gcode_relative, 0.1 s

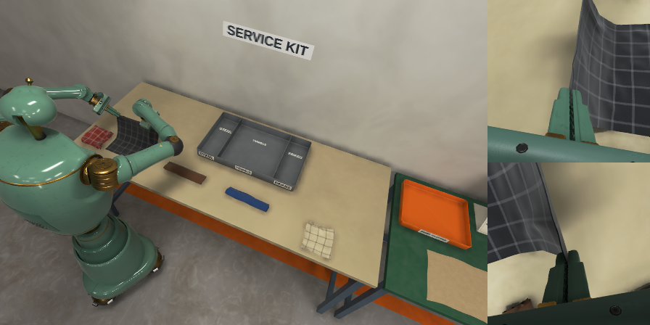R 547 -105 144, 30 3 -95, 95 -6 30, 2. L 551 144 147, 21 -70 -68, -94 4 -33, 2. Base. Camera -358 -900 1287, 60 17 -78, 35 -93 7

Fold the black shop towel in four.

T1 G91 G1 X-6.2 Y1.0 Z-2.1 A0.0 B0.0 C0.0 S0.0
T2 G91 G1 X-6.2 Y0.9 Z-2.0 A0.4 B0.3 C0.0 S0.0
